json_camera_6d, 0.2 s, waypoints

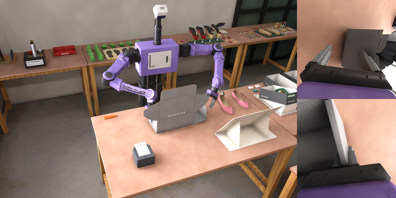R 31 161 1893, 6 93 36, -94 18 -28, 14. L 479 49 2015, -40 91 10, -79 -28 -55, 89. Base. Camera 1255, 1 -83 -56
{"right": {"position": [0.031, 0.161, 1.893], "rotation": [0.329, 0.326, -0.886, -0.942, 0.176, -0.285], "gripper": 0.014}, "left": {"position": [0.479, 0.049, 2.015], "rotation": [0.471, 0.298, -0.830, -0.787, -0.285, -0.548], "gripper": 0.089}, "base": [0.000, 0.000, 0.000]}

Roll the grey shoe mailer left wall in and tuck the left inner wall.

{"right": {"position": [0.030, 0.173, 1.896], "rotation": [0.331, 0.296, -0.896, -0.941, 0.175, -0.290], "gripper": 0.010}, "left": {"position": [0.440, 0.037, 1.976], "rotation": [0.464, 0.301, -0.833, -0.801, -0.259, -0.540], "gripper": 0.094}, "base": [0.000, 0.000, 0.000]}
